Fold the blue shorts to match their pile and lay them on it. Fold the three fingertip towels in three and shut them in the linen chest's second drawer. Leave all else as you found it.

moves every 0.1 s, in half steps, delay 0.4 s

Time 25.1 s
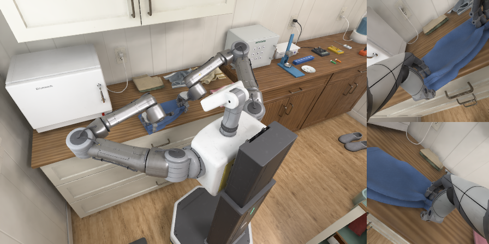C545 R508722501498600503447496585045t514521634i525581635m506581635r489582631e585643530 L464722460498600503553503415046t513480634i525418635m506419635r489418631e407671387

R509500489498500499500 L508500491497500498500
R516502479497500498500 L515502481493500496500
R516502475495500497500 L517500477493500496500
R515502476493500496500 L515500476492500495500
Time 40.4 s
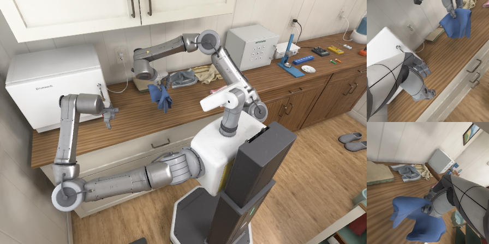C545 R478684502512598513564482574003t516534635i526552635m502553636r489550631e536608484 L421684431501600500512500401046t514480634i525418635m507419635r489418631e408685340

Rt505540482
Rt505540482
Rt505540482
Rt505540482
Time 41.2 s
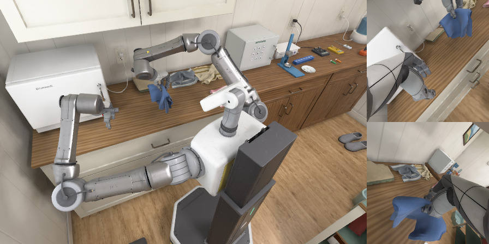C545 R478684502512598513564482574003t516534635i526552635m502553636r489550631e536608484 L421684431501600500512500401046t514480634i525418635m507419635r489418631e408685340

R502494508503492499500t505540482
R501494513504488498500t505540482
R500494514507486497500t505540482
R499492516509484496500t505540482
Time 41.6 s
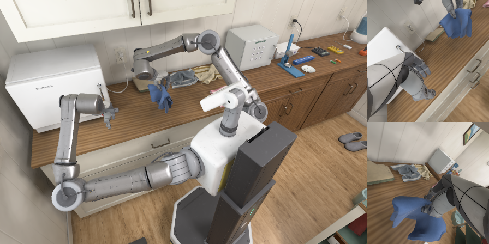C545 R478684502512598513564482574003t516534635i526552635m502553636r489550631e536608484 L421684431501600500512500401046t514480634i525418635m507419635r489418631e408685340

R499492516509482496500t505540482
R500492519508482498500t505540482
R499492521507482497500t505540482
R496492521508480495500t505540482
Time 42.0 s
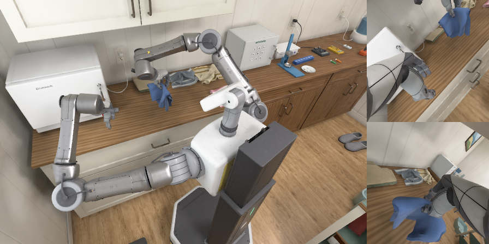C545 R478683505512598518557478579003t516534635i526552635m502553636r489550631e537607484 L421684431501600500512500401046t514480634i525418635m507419635r489418631e408685340

R495492523509480496500t505540482
R494494525511480498500t505540482
R493494526509478496500t505540482
R493494526509478496500t505540482
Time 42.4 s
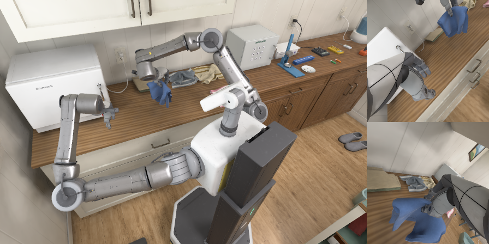C545 R477681510512596527542471586003t516534635i526552635m502553637r489550631e538605483 L421684431501600500512500401046t514480634i525418635m507419635r489418631e408685340

R490496527509478496500t505540482
R490498527511478498500t505540482
R487498527513478499500t505540482e499498497
R487498527513478499500t505540482e498500496
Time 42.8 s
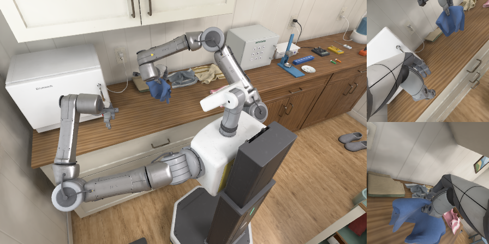C545 R474680517510593535527464589002t516534635i526552635m502553637r489550631e540604484 L421684431501600500512500401046t514480634i525418635m507419635r489418631e408685340

R484498528514478500500t505540482
R483500530515478502500t505540482
R482500531515478502500t505540482
R480500535515480502500t505540483
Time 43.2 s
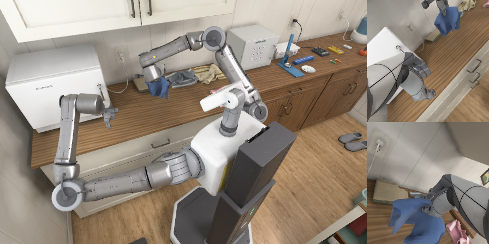C545 R471680523505590544511455589002t516535635i526552635m502553637r489550631e541604483 L421684431501600500512500401046t514480634i525418635m507419635r489418631e408685340

R480502535515480502500t505540483
R478502534515478502500t505539483
R477502535515478502500t505539482
R479502536515480502500t505539482
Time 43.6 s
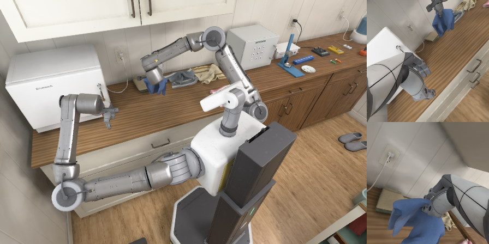C545 R466680530498585553499447585002t516535635i526552635m502554637r489550631e541604484 L421684431501600500512500401046t514480634i525418635m507419635r489418631e408685340

R481502538515480502500t505539482
R481502538515482502500t505539483
R481502538514484504500t505539483e494526527
R481504538513488506500t505539483e498532537
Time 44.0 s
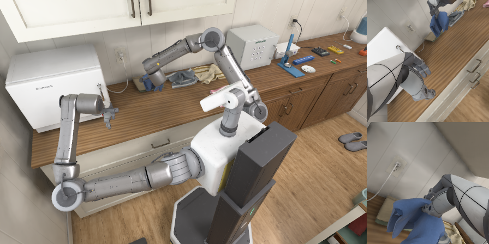C545 R459681539487578562485437576002t516535635i526553635m502554637r489550631e540606487 L421684431501600500512500401046t514480634i525418635m507419635r489418631e408685340

R484506540513490506500t505539482
R484506540513490506500t505539482
R485506538511490505500t505539482
R488506537511492505500t505539483
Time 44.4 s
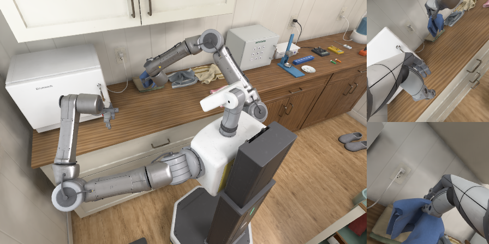C545 R455682547479572567478430568002t516535635i526553635m502554637r489550631e540609490 L421684431501600500512500401046t514480634i525418635m507419635r489418631e408685340

R488506537511492505500t505539483
R489508536511492505500t505539482
R490506534511494505500t505539482
R492504528508494505500t505539482
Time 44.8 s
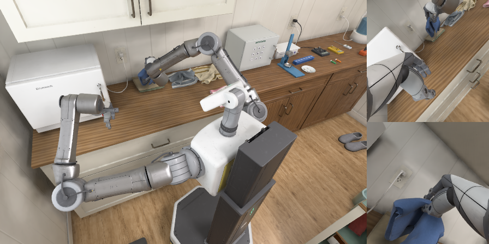C545 R450683557471564571476423559002t516535635i526553635m502554637r489550631e538616495 L421684431501600500512500401046t514480634i525418635m507419635r489418631e408685340

Rt505539482
R503500502t505539482
Rt505539482
Rt505539482
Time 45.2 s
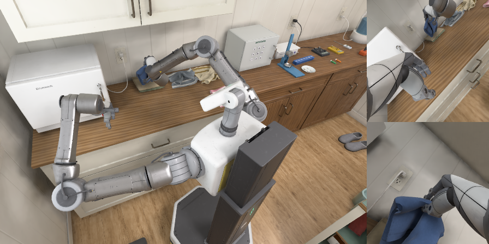C545 R446685565465558574476418552002t516535635i526553635m502554637r489550631e536621499 L421684431501600500512500401046t514480634i525418635m507419635r489418631e408685340

R503498499t505539482
Rt505539482
Rt505539482
R503496499497500498500t504533487i494483492m504489494
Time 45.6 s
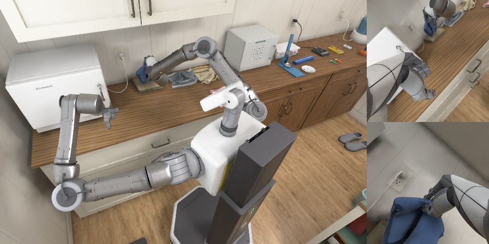C545 R446685565465557574476418552002t516535635i526553635m502554637r489550631e536622499 L421684431501600500512500401046t514480634i525418635m507419635r489418631e408685340

R504494498490500494500t503528490i495486494m504490495
R504492498484500492500t503524492i496487495m503491495
R506492499479500492500t503522493i497488495
R506490499478500490500t502521494i499489496m499492496
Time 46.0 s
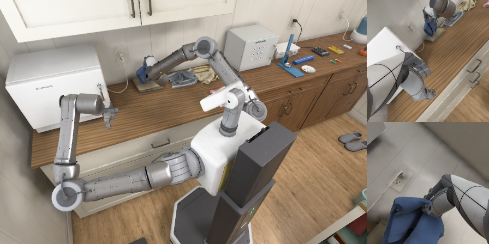C545 R446685565465558574475418552002t516535635i526553635m502554637r489550631e536622499 L421684431501600500512500401046t514480634i525418635m507419635r489418631e408685340

R504490498479500489500t502520494i496492497
R504492498477500488500t502519494m498493496e525506523
R504492498474500488500t502519495i497492497e527512532
R506492502474500488500t502518495
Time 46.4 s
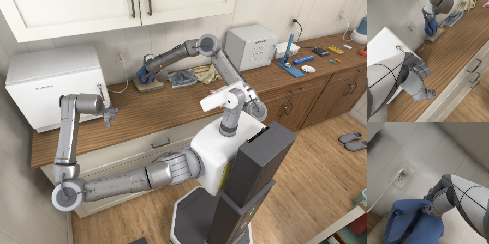C545 R447685565469569566471428562003t516534635i527552635m508554637r489551631e539619499 L421684431501600500512500401046t514480634i525418635m507419635r489418631e408685340

R504490500474498488500t502518495i497493497
R502492497473498487500t502518495
R504492498471500489500t502518495
R504492500473500490500t502518495m500494497
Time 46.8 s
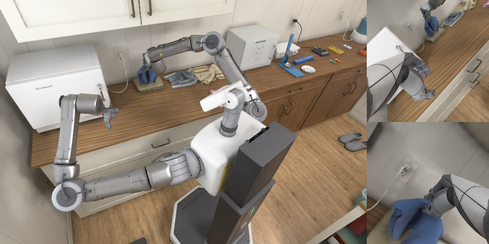C545 R447684564476582552465443574004t516534636i526552635m506554637r489551631e545618503 L421684431501600500512500401046t514480634i525418635m507419635r489418631e408685340

R504494500474500488500t502518495
R503494499474498488500t502518495
R504494498476498489500t502518495
R506494499478500490500t502518495
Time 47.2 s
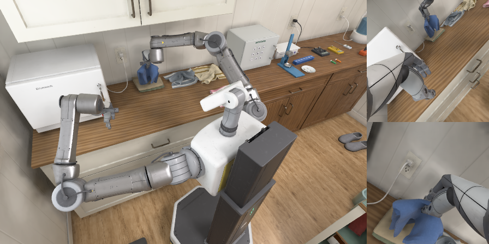C545 R447683563484593534461463584004t516533636i524552635m506554637r489551631e548620507 L421684431501600500512500401046t514480634i525418635m507419635r489418631e408685340

R504496500478500490500t502518495
R503496499480500490500t502518495
R504496498482500491500t502518495
R504496498489500495500t502518495
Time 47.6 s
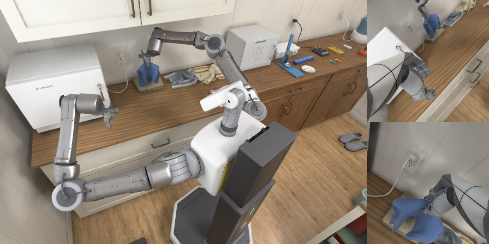C545 R448683562493599516458483589004t515533636i524552635m507554637r489551631e548626511 L421684431501600500512500401046t514480634i525418635m507419635r489418631e408685340

R504498500496500500500t502518495
Rt502518495
Rt502518495
Rt502518495
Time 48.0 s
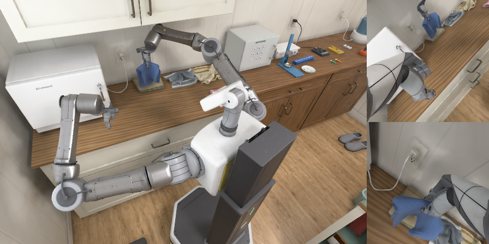C545 R448682561500600501457499590004t515533636i524551635m507554636r489551631e544632512 L421684431501600500512500401046t514480634i525418635m507419635r489418631e408685340

Rt502518495
Rt502518495
Rt502518495
Rt502518495
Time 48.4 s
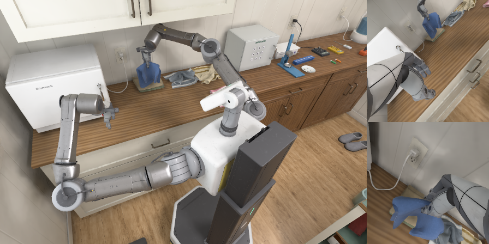C545 R448683562500600500457500590004t515533636i524551635m507554636r489551631e544632512 L421684431501600500512500401046t514480634i525418635m507419635r489418631e408685340

Rt502518495
Rt502518495
Rt502518495
Rt502518495
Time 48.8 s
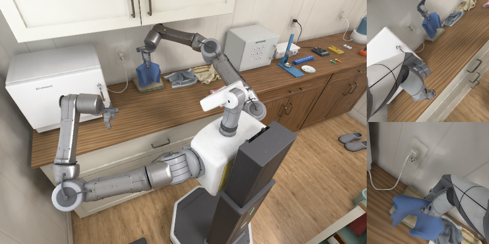C545 R448683562500600500457500590004t515533636i524551635m507554636r489551631e544632512 L421684431501600500512500401046t514480634i525418635m507419635r489418631e408685340

Rt502518495
Rt502518495
Rt502518495
Rt502518495
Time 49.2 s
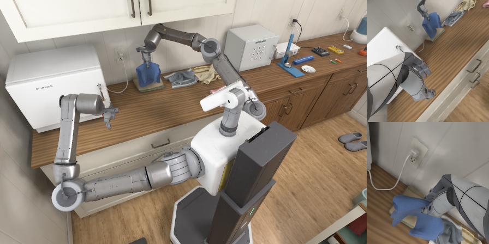C545 R448683562500600500457500590004t515533636i524551635m507554636r489551631e544632512 L421684431501600500512500401046t514480634i525418635m507419635r489418631e408685340

Rt502518495
Rt502518495
Rt502518495
Rt502518495
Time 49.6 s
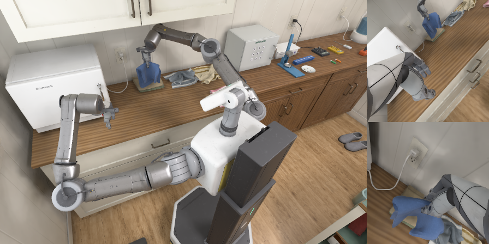C545 R448683562500600500457500590004t515533636i524551635m507554636r489551631e544632512 L421684431501600500512500401046t514480634i525418635m507419635r489418631e408685340

Rt502518495
Rt502518495
Rt502518495
Rt502518495
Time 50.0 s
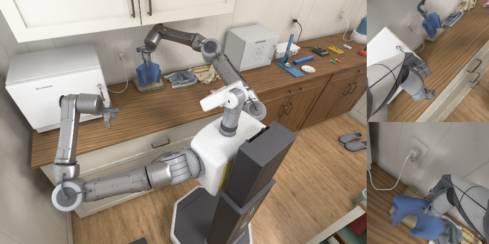C545 R448683562500600500457500590004t515533636i524551635m507554636r489551631e544632512 L421684431501600500512500401046t514480634i525418635m507419635r489418631e408685340

Rt502518495
R505498496498500499500t502518495
R509498487495500497500t502518495
R514500478489500495500t502518495
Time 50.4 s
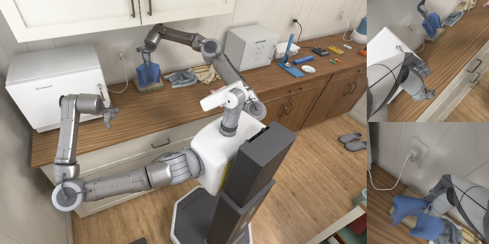C545 R448683562500600500457500590004t515533636i524551635m507554636r489551631e544632512 L421684431501600500512500401046t514480634i525418635m507419635r489418631e408685340

R517502470485500493500t502518495
R519502467484500492500t502518495i499494498
R520502468484500492500t502518495
R522504466482500491500t502518495
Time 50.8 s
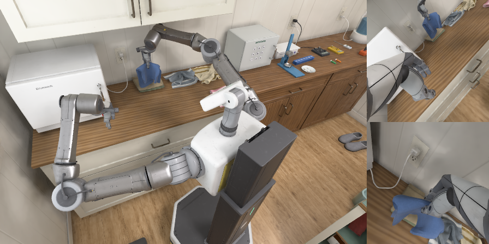C545 R449683559502600496457504590004t515532636i524551635m507554636r489551631e544632512 L421684431501600500512500401046t514480634i525418635m507419635r489418631e408685340

R520504465484500492500t502518495
R519504467484500492500t502518495
R517502470485500493500t502518495
R515502476487500494500t502518495
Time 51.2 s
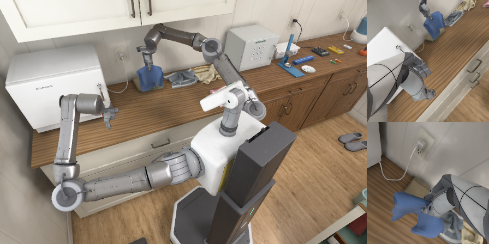C545 R453684551508598484458518589004t515533636i525552635m507554636r489551631e545632513 L421684431501600500512500401046t514480634i525418635m507419635r489418631e408685340

R511500486t502518495
Rt502518495
Rt502518495
Rt502518495
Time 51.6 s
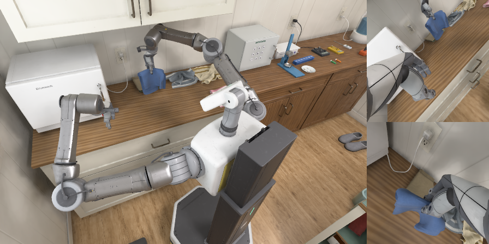C545 R456685545512596475459528587004t515533636i525552635m507554636r489551631e546632513 L421684431501600500512500401046t514480634i525418635m507419635r489418631e408685340

R503498499t502518495
Rt502518495
Rt502518495
Rt502518495
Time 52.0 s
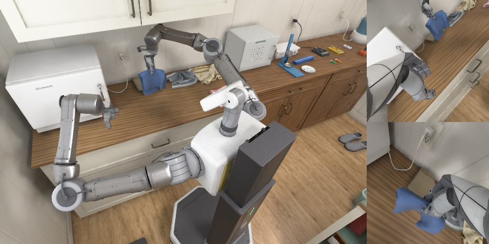C545 R457685544513595473459530586004t515533636i525552635m507554636r489551631e546632513 L421684431501600500512500401046t514480634i525418635m507419635r489418631e408685340

Rt502518495
Rt502518495
Rt502518495
Rt502518495
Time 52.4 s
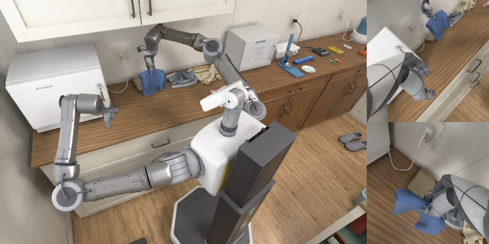C545 R457685544513595473459530586004t515533636i525552635m507554636r489551631e546632513 L421684431501600500512500401046t514480634i525418635m507419635r489418631e408685340

Rt502518495
Rt502518495
Rt502518495
Rt502518495
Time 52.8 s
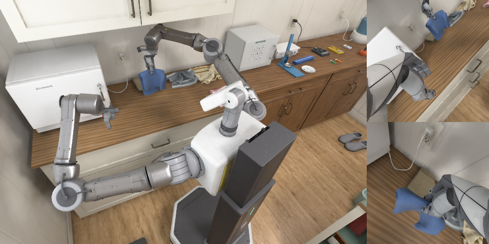C545 R457685544513595473459530586004t515533636i525552635m507554636r489551631e546632513 L421684431501600500512500401046t514480634i525418635m507419635r489418631e408685340

Rt502518495
Rt502518495
Rt502518495
Rt502518495
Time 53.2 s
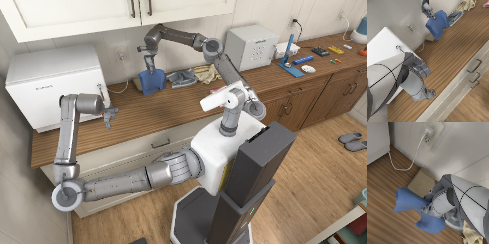C545 R457685544513595473459530586004t515533636i525552635m507554636r489551631e546632513 L421684431501600500512500401046t514480634i525418635m507419635r489418631e408685340

Rt502518495
Rt502518495
Rt502518495
Rt502518495
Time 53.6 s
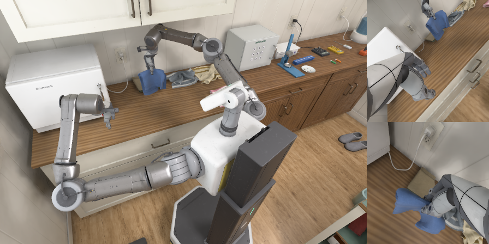C545 R457685544513595473459530586004t515533636i525552635m507554636r489551631e546632513 L421684431501600500512500401046t514480634i525418635m507419635r489418631e408685340

Rt502518495
Rt502518495
Rt502518495
Rt502518495
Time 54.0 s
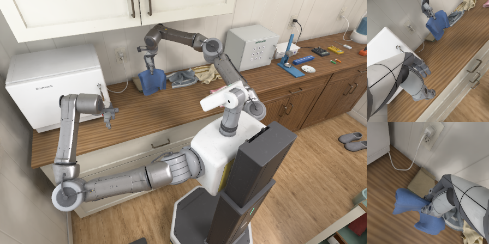C545 R457685544513595473459530586004t515533636i525552635m507554636r489551631e546632513 L421684431501600500512500401046t514480634i525418635m507419635r489418631e408685340

Rt502518495
Rt502518495
Rr500502500
hold
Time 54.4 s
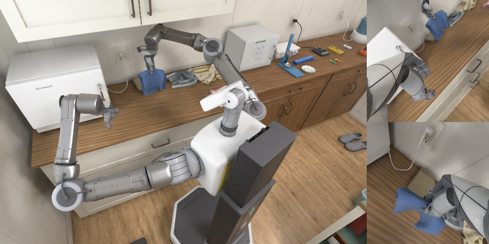C545 R457685544513595473459530586004t515533636i525552635m507554636r489551631e546632513 L421684431501600500512500401046t514480634i525418635m507419635r489418631e408685340

Rr500502500
Rr500502500
Rr500502500
Rr500502500
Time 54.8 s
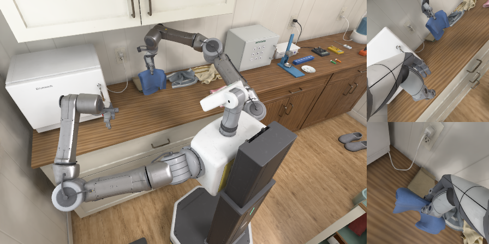C545 R457685544513595473459530586004t515533636i525552635m507554636r489553631e546632513 L421684431501600500512500401046t514480634i525418635m507419635r489418631e408685340

Rr500502500
Rr500502500
Rr500502500
Rr500502500
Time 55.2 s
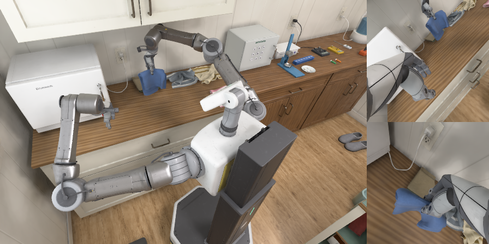C545 R457685544513595473459530586004t515533636i525552635m507554637r489555631e546632513 L421684431501600500512500401046t514480634i525418635m507419635r489418631e408685340

Rr500502500
Rr500502500
Rr500502500
Rr500502500
Rr500502500
Rr500502500
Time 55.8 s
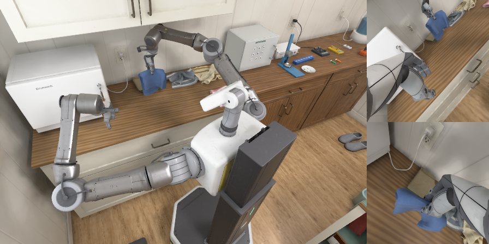C545 R457685544513595473459530586004t515533636i525552635m507554637r489559631e546632513 L421684431501600500512500401046t514480634i525418635m507419635r489418631e408685340

Rr500502500
R504500498r500502500
R505510496r500502500
R509518494r500502500
R510522492r500502500
R511522490r500502500
R511524490r500502500
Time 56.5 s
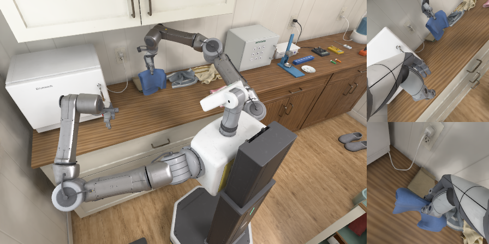C545 R457685543513595473459530586004t515533636i525552635m507554637r489563631e546632514 L421684431501600500512500401046t514480634i525418635m507419635r489418631e408685340

R512524489r500502500
R511524486r500502500
R512524484r500502500
R513524480502500501500r500502500e509496501
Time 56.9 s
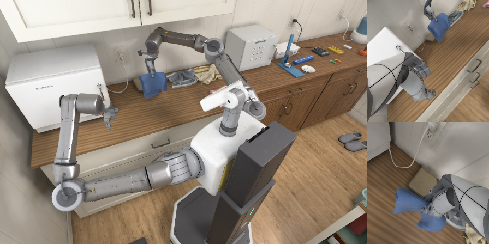C545 R458690542513595473459530586004t516533636i525552635m507554637r489565631e548633515 L421684431501600500512500401046t514480634i525418635m507419635r489418631e408685340

R512524477503500502500r500502500
R512524474503500502500r500502500
R514526474r500503500
R513524473502500501500
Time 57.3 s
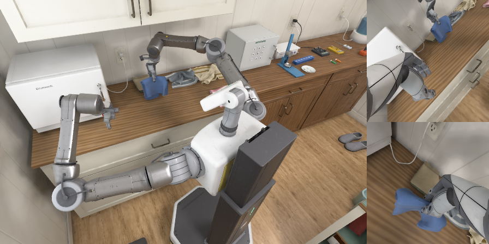C545 R460696539513595473459530586004t516533636i525552635m507554637r489567631e551633517 L421684431501600500512500401046t514480634i525418635m507419635r489418631e408685340

R511522471503500502500r500503500
R512520470505500503500r500503500
R512520467507500504500r500503500
R510520466507500504500r500503500
